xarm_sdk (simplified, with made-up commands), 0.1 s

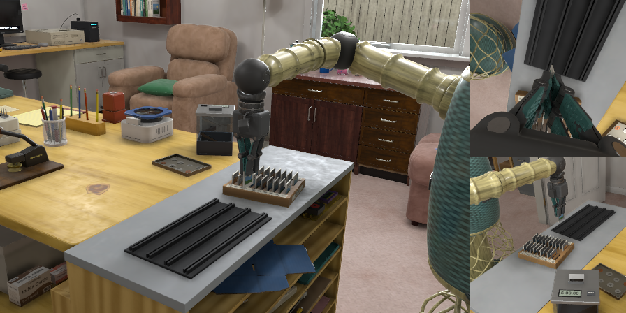R 626 83 129, -2 1 -100, 100 -8 -2, 2. Camera 123 1116 550, 44 -84 -32, -88 -48 3
arm.set_servo_cartesian([625.5, 82.9, 129.2, -178.9, -0.4, 85.6])
arm.set_gripper_position(14)

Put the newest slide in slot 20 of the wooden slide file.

arm.set_servo_cartesian([659.7, 24.5, 129.0, -178.9, 0.2, 88.4])
arm.set_gripper_position(0)
